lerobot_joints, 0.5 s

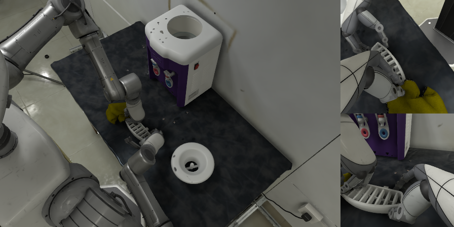R joints 8 33 -64 122 -17 -61 103, 441 -25 30, 11 56 -82, 98 -19 0, 39, tips 14 22 134, 24 77 136, 7 78 135, -12 71 131. L joints 91 35 -122 119 75 -38 5, 453 102 51, -1 51 -86, 17 85 51, 0, tips 16 -37 135, 25 -51 135, 3 -53 136, -11 -51 131. Torso joints 758. Base. Camera 100 -424 1088, 41 32 -85, 64 -77 1
{"right_j1.pos": 8.2, "right_j2.pos": 32.9, "right_j3.pos": -64.1, "right_j4.pos": 121.5, "right_j5.pos": -16.8, "right_j6.pos": -60.5, "right_j7.pos": 102.9, "right_grip.pos": 37, "right_thumb_x.pos": 13.9, "right_thumb_y.pos": 22.5, "right_thumb_z.pos": 134.2, "right_index_x.pos": 24.1, "right_index_y.pos": 77.2, "right_index_z.pos": 135.9, "right_middle_x.pos": 7.2, "right_middle_y.pos": 77.6, "right_middle_z.pos": 135.4, "right_ring_x.pos": -11.7, "right_ring_y.pos": 71.1, "right_ring_z.pos": 131.2, "left_j1.pos": 91.1, "left_j2.pos": 35.4, "left_j3.pos": -122.3, "left_j4.pos": 118.9, "left_j5.pos": 74.6, "left_j6.pos": -38.2, "left_j7.pos": 5.4, "left_grip.pos": 0, "left_thumb_x.pos": 16.3, "left_thumb_y.pos": -37.2, "left_thumb_z.pos": 135.0, "left_index_x.pos": 25.3, "left_index_y.pos": -51.4, "left_index_z.pos": 134.8, "left_middle_x.pos": 3.3, "left_middle_y.pos": -52.9, "left_middle_z.pos": 136.1, "left_ring_x.pos": -11.4, "left_ring_y.pos": -50.8, "left_ring_z.pos": 131.1, "t1.pos": 757.8, "forward.pos": 0.0, "left.pos": 0.0, "turn_left.pos": 0.0}

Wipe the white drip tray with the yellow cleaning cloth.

{"right_j1.pos": 8.2, "right_j2.pos": 32.9, "right_j3.pos": -64.1, "right_j4.pos": 121.6, "right_j5.pos": -16.8, "right_j6.pos": -60.7, "right_j7.pos": 102.9, "right_grip.pos": 23, "right_thumb_x.pos": 12.4, "right_thumb_y.pos": 40.5, "right_thumb_z.pos": 130.2, "right_index_x.pos": 23.1, "right_index_y.pos": 67.2, "right_index_z.pos": 133.8, "right_middle_x.pos": 7.1, "right_middle_y.pos": 71.5, "right_middle_z.pos": 133.5, "right_ring_x.pos": -11.6, "right_ring_y.pos": 71.0, "right_ring_z.pos": 131.2, "left_j1.pos": 90.7, "left_j2.pos": 35.2, "left_j3.pos": -122.2, "left_j4.pos": 118.9, "left_j5.pos": 73.8, "left_j6.pos": -38.4, "left_j7.pos": 6.2, "left_grip.pos": 0, "left_thumb_x.pos": 21.0, "left_thumb_y.pos": -75.8, "left_thumb_z.pos": 116.5, "left_index_x.pos": 19.5, "left_index_y.pos": -32.8, "left_index_z.pos": 125.3, "left_middle_x.pos": 5.5, "left_middle_y.pos": -40.6, "left_middle_z.pos": 129.5, "left_ring_x.pos": -11.3, "left_ring_y.pos": -50.9, "left_ring_z.pos": 131.7, "t1.pos": 757.7, "forward.pos": 0.0, "left.pos": -0.1, "turn_left.pos": 0.0}
